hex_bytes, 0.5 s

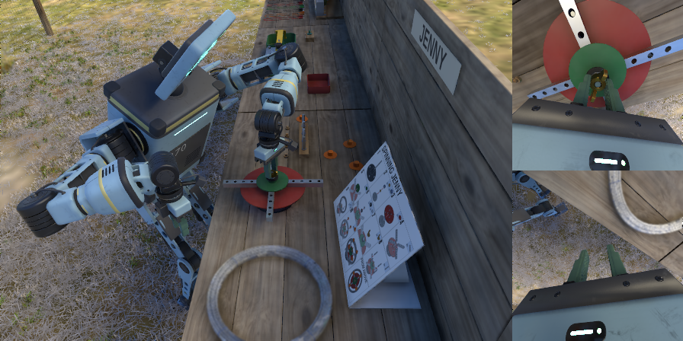R -275 765 730, 0 100 -1, 65 0 -76, 34. L -15 834 1036, 0 100 0, -63 -1 -77, 26. Base. Camera 1811, -5 62 78, 100 8 0

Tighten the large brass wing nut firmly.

800800800800800800B1A7FE7F5802800802CBBFFD800800800
